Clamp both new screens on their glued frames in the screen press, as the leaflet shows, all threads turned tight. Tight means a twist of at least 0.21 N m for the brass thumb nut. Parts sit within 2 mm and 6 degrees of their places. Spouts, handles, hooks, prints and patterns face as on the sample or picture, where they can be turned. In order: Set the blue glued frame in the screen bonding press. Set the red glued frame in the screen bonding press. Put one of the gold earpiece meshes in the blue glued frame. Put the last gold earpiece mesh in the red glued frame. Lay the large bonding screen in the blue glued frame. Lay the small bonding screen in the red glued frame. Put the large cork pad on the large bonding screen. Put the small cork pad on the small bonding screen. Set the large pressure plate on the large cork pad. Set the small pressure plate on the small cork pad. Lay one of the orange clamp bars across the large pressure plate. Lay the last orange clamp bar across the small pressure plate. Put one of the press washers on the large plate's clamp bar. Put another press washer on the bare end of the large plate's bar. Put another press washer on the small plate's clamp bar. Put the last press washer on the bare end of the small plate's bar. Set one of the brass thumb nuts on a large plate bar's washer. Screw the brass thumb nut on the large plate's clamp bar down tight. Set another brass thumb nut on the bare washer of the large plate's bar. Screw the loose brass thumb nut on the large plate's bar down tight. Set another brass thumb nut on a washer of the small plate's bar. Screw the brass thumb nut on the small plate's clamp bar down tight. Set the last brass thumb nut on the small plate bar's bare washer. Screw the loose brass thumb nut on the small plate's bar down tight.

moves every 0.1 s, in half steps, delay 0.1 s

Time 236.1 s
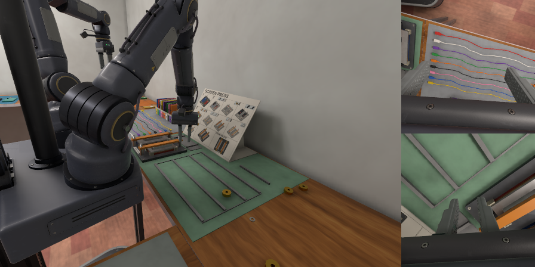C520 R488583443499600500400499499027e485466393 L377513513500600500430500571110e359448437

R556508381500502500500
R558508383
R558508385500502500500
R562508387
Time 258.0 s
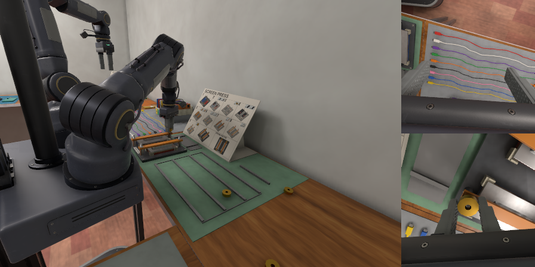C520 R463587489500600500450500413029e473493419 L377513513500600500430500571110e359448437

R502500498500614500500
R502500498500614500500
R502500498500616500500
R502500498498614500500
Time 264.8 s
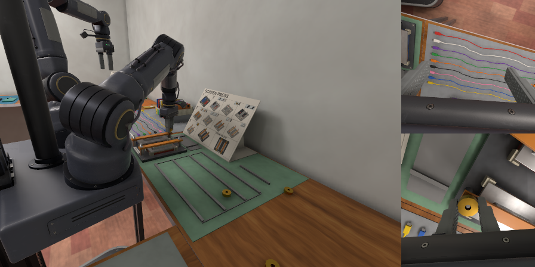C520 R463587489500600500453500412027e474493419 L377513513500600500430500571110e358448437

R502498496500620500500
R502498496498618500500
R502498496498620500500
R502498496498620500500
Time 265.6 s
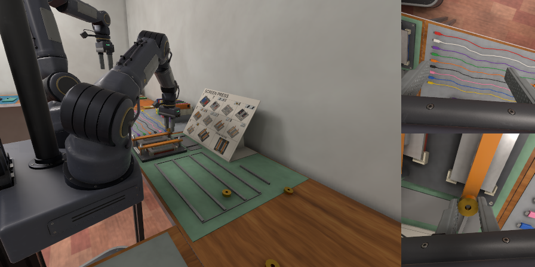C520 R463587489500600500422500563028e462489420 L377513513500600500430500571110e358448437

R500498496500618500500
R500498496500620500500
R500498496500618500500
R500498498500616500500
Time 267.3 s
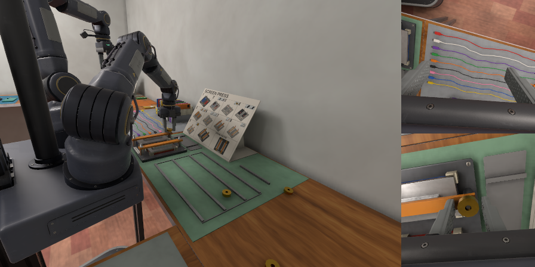C520 R463587489500600500584500554039e447491422 L377513513500600500430500571110e359448437

R500498498500400500500
R500498496500390500500
R500498498500388500500
R500498498500388500500
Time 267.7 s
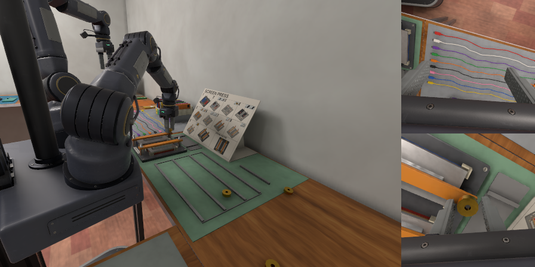C520 R463587489500600500532500595039e452490421 L377513513500600500430500571110e359448437

R500498498500390502500
R500498496500390502500
R500498498500386500500
R500498498500388500500
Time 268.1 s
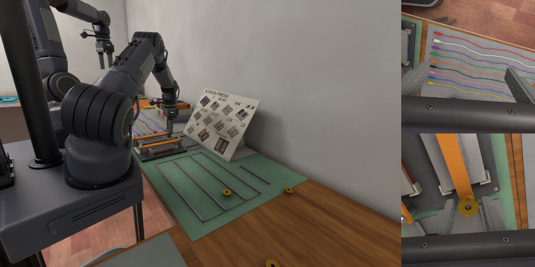C520 R463587489500600500452500588039e458489421 L377513513500600500430500571110e359448437

R500498498500386500500
R500498496500386500500
R500498496500386500500
R500498496500388500500
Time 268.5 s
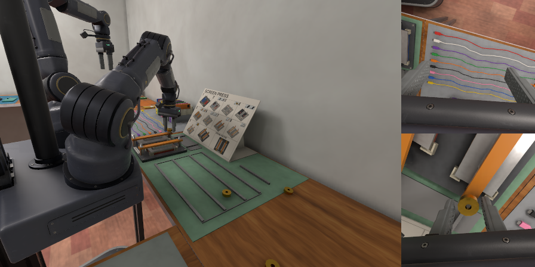C520 R463587489500600500403500525039e464490420 L377513513500600500430500571110e359448437

R500498498500386500500
R500500498500390500500
R500500498500386500500
R500498496500388500500
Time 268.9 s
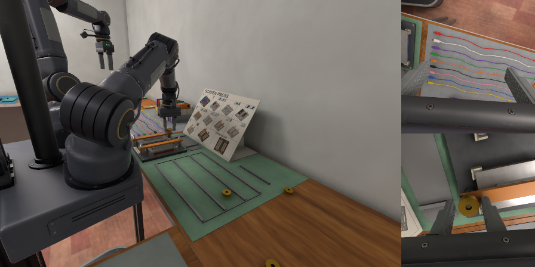C520 R463587489500600500416500446039e470492420 L377513513500600500430500571110e359448437

R500498496500388502500
R500498496500388502500
R500500498502388500500
R500498498502388500500
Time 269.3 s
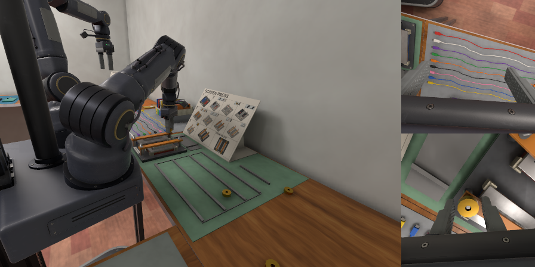C520 R463587489500600500484500401039e475494419 L377513513500600500430500571110e359448437

R500498498500386500500
R500498498500386500500
R500498498500392500500
R500498496500410500500
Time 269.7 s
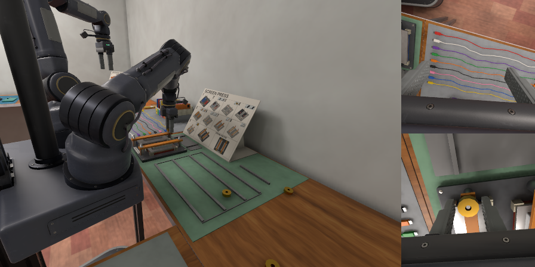C520 R463587489500600500561500421039e480497419 L377513513500600500430500571110e359448437

R500498496502436500485
R500500496502464500500
hold
hold
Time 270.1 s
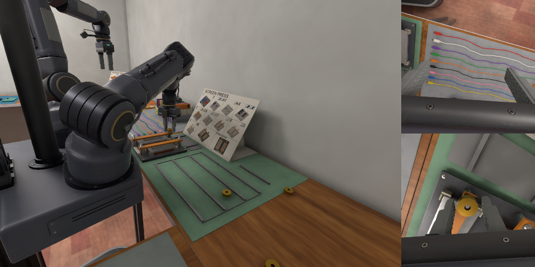C520 R463587489500600500592500460039e482498418 L377513513500600500430500571110e359448437

hold
R502498498500502500492
hold
R500498498500500500500
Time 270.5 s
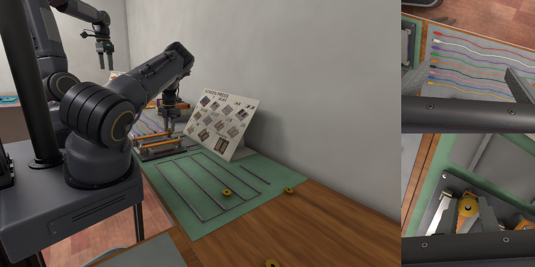C520 R463587489500600500592500461028e482498418 L377513513500600500430500571110e359448437

R500498496500500500504
hold
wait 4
R500498496500522500500
R500498496500550500500
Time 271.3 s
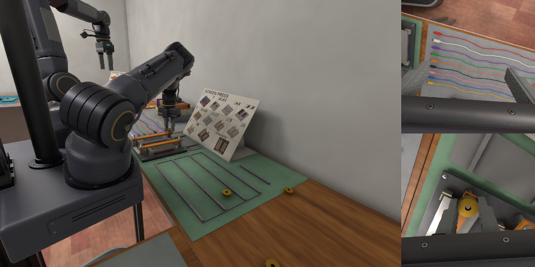C520 R463587489500600500591500459028e482498418 L377513513500600500430500571110e358448437

R500498496500578500500
R500498496500600500500
R500498496500610500500
R500498496500614500500
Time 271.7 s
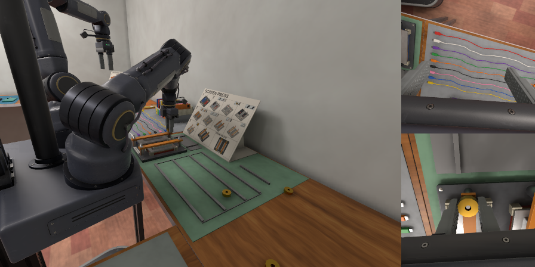C520 R463587489500600500551500414028e479496419 L377513513500600500430500571110e358448437

R500498498500612500500
R500498498500612500500
R500498498500610500500
R500498498500614500500
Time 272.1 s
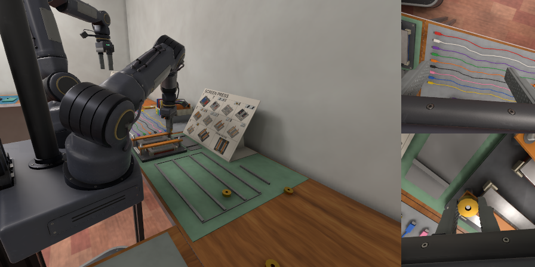C520 R463587489500600500472500404028e475494419 L377513513500600500430500571110e359448437

R500498498500614500500
R500498498500612500500
R500498498500612500500
R500498498500614500500
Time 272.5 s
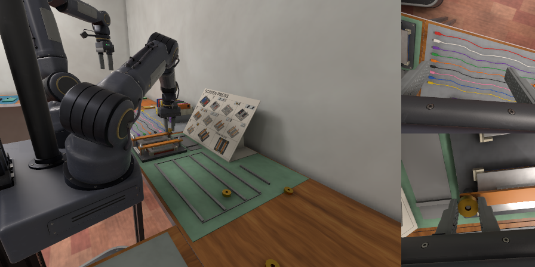C520 R463587489500600500410500457028e469492420 L377513513500600500430500571110e359448437

R500498498500612500500
R500498498500614500500
R502498498500612500500
R502498498500614500500
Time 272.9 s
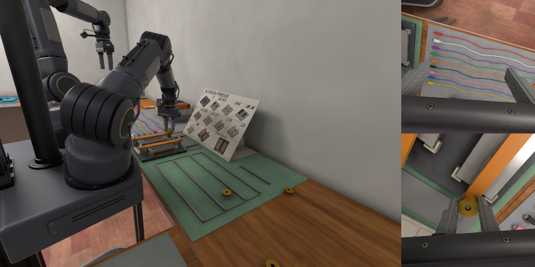C520 R463587489500600500407500537028e463490420 L377513513500600500430500571110e359448437

R502498498500612500500
R502498498500612500500
R502498498500614500500
R502498498500614498500
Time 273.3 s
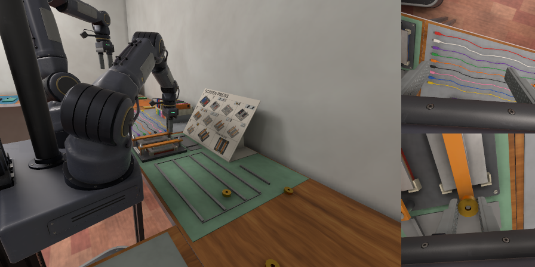C520 R463588489499600500464500593028e458490421 L377513513500600500430500571110e359448437

R502498498500612498500
R502498498500612498500
R502498498500612500500
R502498498500608500500
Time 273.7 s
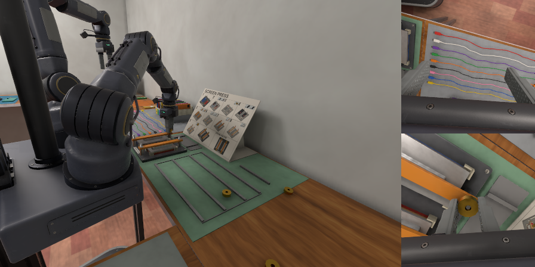C520 R463588489500600500544500590028e451490422 L377513513500600500430500571110e359448437

R502498498500590498500
R502498498500564498511
R502498498500534500500
hold
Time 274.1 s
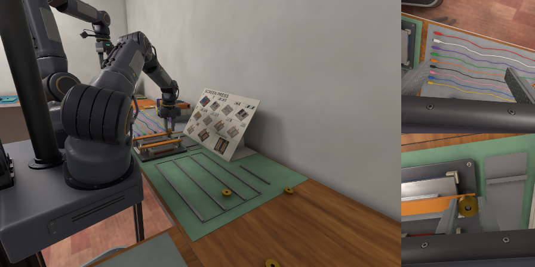C520 R463588489500600500587500550028e447491422 L377513513500600500430500571110e359448437

hold
hold
hold
hold
hold
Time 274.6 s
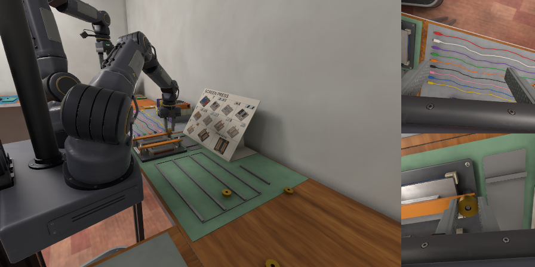C520 R463588489500600500588500548028e446491422 L377513513500600500430500571110e359448437

R500500494500496500500
R498500494500476500500
R498498496500452500500
R500498498500422500500
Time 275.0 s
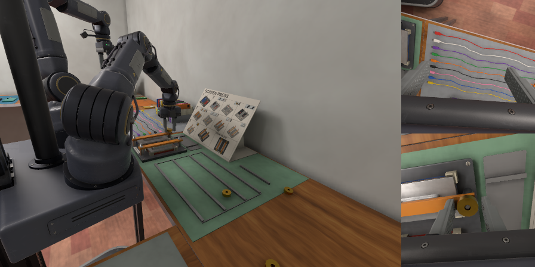C520 R463588489500600500584500554039e447491422 L377513513500600500430500571110e359448437

R500498498500396500500
R502498498500388500500
R500498498502386500500
R500498498502384500500
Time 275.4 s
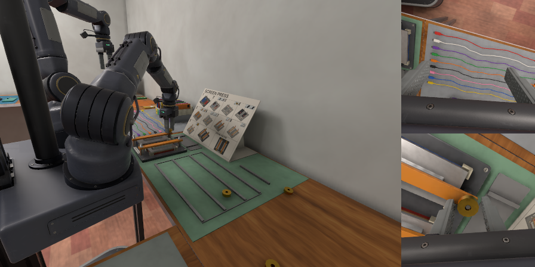C520 R463588489500600500531500595039e452490422 L377513513500600500430500571110e359448437

R500498496500382500500
R502498498500382500500
R500498498500384500500
R500498498500386500500
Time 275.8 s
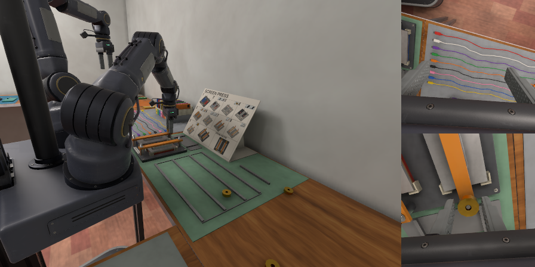C520 R463588489500600500449500586039e459490421 L377513513500600500430500571110e359448437

R500498496500386500500
R500498496500384500500
R500500496500384500500
R500500498500384500500
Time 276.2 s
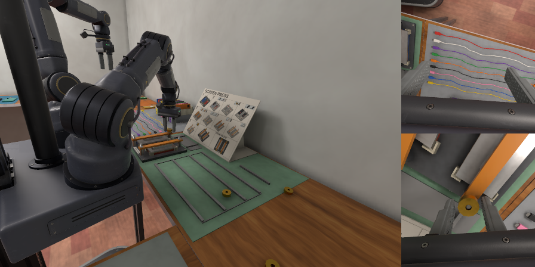C520 R463588489500600500402500520039e465490420 L377513513500600500430500571110e359448437

R500498498500386500500
R500498496500386500500
R500498496502384500500
R500500496500386500500
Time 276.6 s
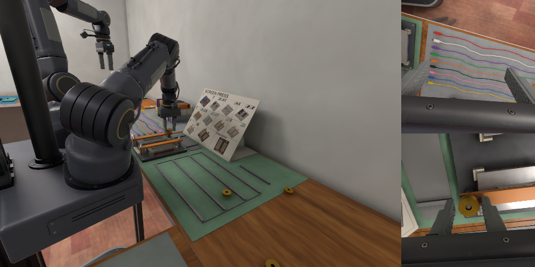C520 R463588489500600500421500439039e470492420 L377513513500600500430500571110e359448437

R500498498500386500500
R500498498500386500500
R500498498500386500500
R500498498500386500500
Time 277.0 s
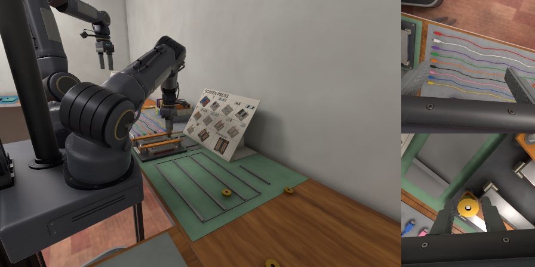C520 R463588489500600500494500400039e476494419 L377513513500600500430500571110e359448437

R500498498500388500500
R500498498502388500500
R500500496500390502500
R500500496500406500500
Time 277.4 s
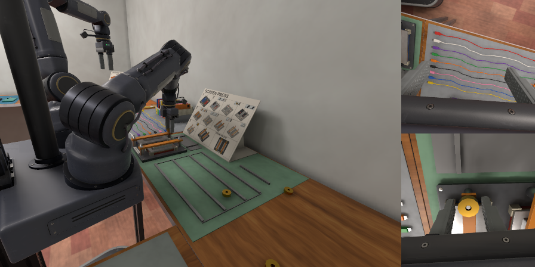C520 R463587489500600500569500428039e480497419 L377513513500600500430500571110e359448437

R500498498500432500485
R500498498500464500500
hold
hold
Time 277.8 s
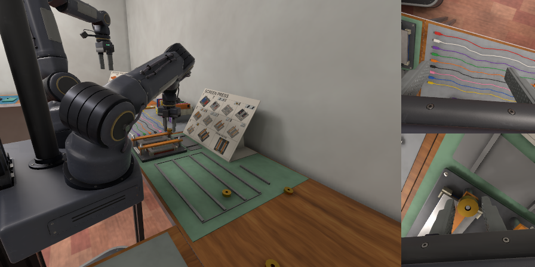C520 R463588489500600500596500472039e482499419 L377513513500600500430500571110e359448437

hold
hold
hold
hold
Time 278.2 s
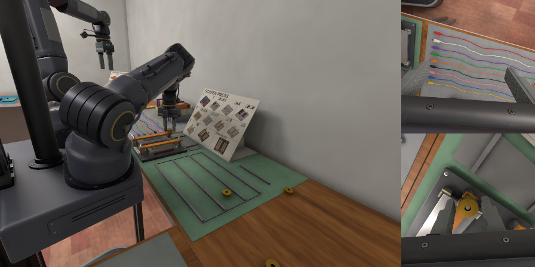C520 R463588489500600500596500472030e482499419 L377513513500600500430500571110e359448437

R500498496500500500493
hold
hold
R500498496500500500504
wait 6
R500498496500524500500
R500498496500552500500
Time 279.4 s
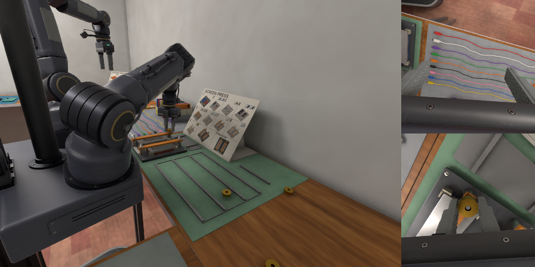C520 R463588489500600500596500471028e482499419 L377513513500600500430500571110e358448437

R500498496500580500500
R500498496500602500500
R500498496500614500500
R500498496500618500500
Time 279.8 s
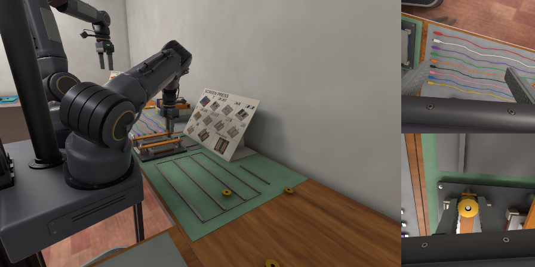C520 R463588489500600500560500420028e480497419 L377513513500600500430500571110e358448437

R500498496500616500500
R500498498500616500500
R500498498500616500500
R500498498500616500500
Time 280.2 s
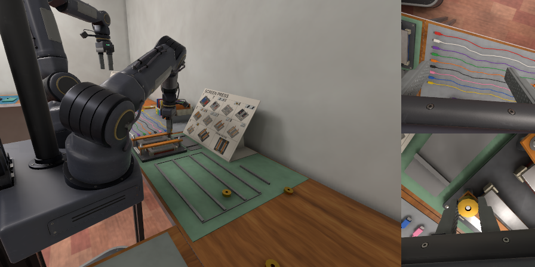C520 R463588489500600500480500402028e475494419 L377513513500600500430500571110e358448437

R500498498500614500500
R500498498500616500500
R500498498500614500500
R500498498498614500500
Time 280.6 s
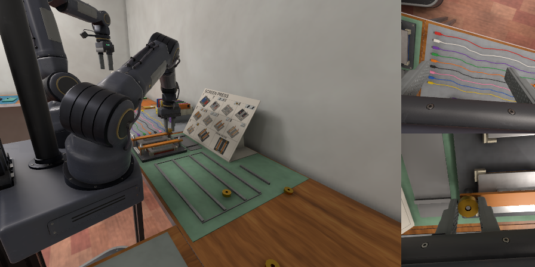C520 R463588489500600501413500450028e470492420 L377513513500600500430500571110e359448437

R500498498498616500500
R500498498500616500500
R502498498500616500500
R502498498500616500500
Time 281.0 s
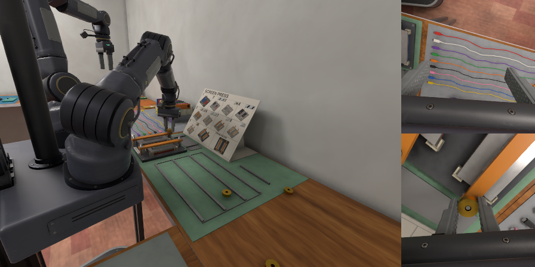C520 R463588489500600500405500532028e464490420 L377513513500600500430500571110e359448437

R502498498500614500500
R502498498500616500500
R502498498500616498500
R502498498500616498500
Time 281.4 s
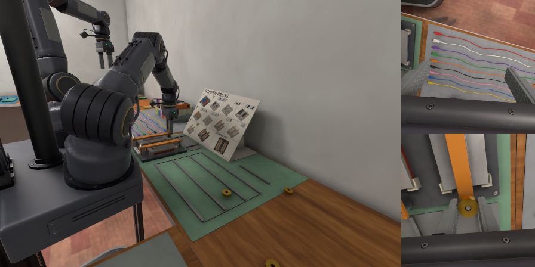C520 R463588489499600500461500592028e458490421 L377513513500600500430500571110e359448437

R502498498500614500500
R502498498500614500500
R502498498500616500500
R502498498500612500500
